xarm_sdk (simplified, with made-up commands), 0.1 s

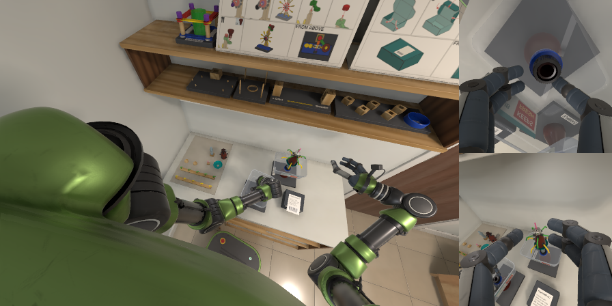R 603 -222 496, 72 61 -34, 61 -79 -12, 32, tips 0 -25 145, 12 24 147, -12 24 147. L 482 21 121, 1 -1 -100, 67 74 0, 37, tips 0 31 146, 12 -24 146, -12 -21 147. Base. Camera 98 33 1060, 48 26 -83, 48 -88 0
right.set_servo_cartesian([602.8, -222.5, 496.0, -161.0, -68.8, 19.8])
right.set_gripper_position(218)
right.move_thumb(0.0, -25.3, 145.3)
right.move_index(11.5, 24.1, 146.6)
right.move_middle(-11.5, 24.1, 146.5)
left.set_servo_cartesian([482.4, 21.5, 120.9, -179.8, 0.8, 138.0])
left.set_gripper_position(247)
left.move_thumb(0.0, 30.9, 146.0)
left.move_index(11.5, -24.1, 146.3)
left.move_middle(-11.5, -21.4, 146.6)
base.move(0.0, 0.0, 0.0)

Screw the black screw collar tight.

right.set_servo_cartesian([602.0, -222.9, 496.3, -161.2, -68.9, 20.1])
right.set_gripper_position(221)
right.move_thumb(0.0, -25.2, 145.0)
right.move_index(11.5, 24.4, 146.6)
right.move_middle(-11.5, 24.4, 146.6)
left.set_servo_cartesian([479.7, 21.2, 120.1, -179.9, 0.0, 138.9])
left.set_gripper_position(208)
left.move_thumb(0.0, 28.6, 145.8)
left.move_index(11.5, -20.5, 146.4)
left.move_middle(-11.5, -16.4, 146.6)
base.move(0.1, 0.0, 0.0)
